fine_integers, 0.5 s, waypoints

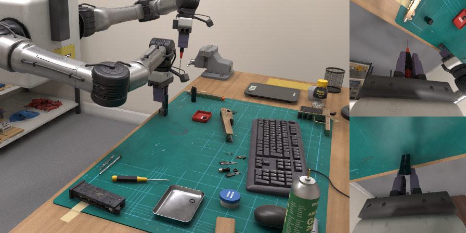R 430 111 66, 0 0 -100, -11 -99 0, 13. L 417 369 204, 0 -17 -99, 34 -93 16, 14. Base. Camera 919 -1139 554, -30 87 -38, 94 34 5
43033,11053,6578,-31371,1686,-37,1308,41688,36906,20389,29272,5200,-410,1423,0,0,0

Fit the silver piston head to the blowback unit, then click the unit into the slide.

43154,11247,6376,-31385,1684,26,716,41680,36887,20403,29272,5200,-412,0,0,1,1
